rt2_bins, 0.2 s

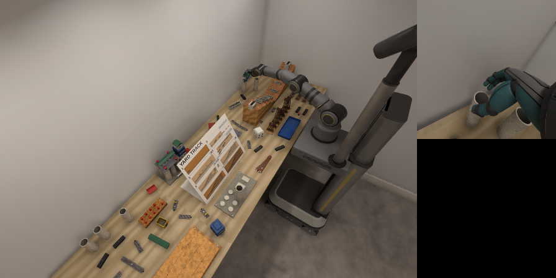R 744 -217 124, 45 17 -88, 53 -84 11, 48, tips 13 9 105, 18 70 105, 4 70 105. Base. Camera 48 1057 1091, 44 -48 -76, -80 -60 -8

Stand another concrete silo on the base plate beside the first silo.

0 128 128 118 128 128 128 134 128 130 128 128 126 128 128 126 128 128 128 128
